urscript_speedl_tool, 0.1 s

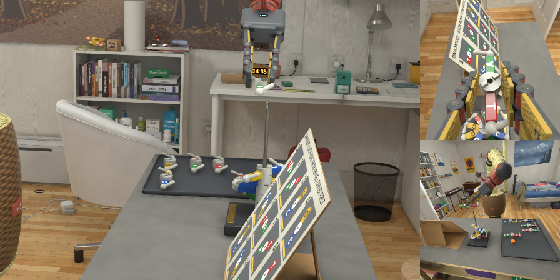R 106 200 1382, -7 57 -82, -100 -1 7, 30. Camera 527, 1 24 97, 100 -3 0

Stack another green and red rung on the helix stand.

speedl(in_tool([-0.043, -0.039, -0.034, 0.00, 0.00, 0.00]), a=5)
rq_move(255)
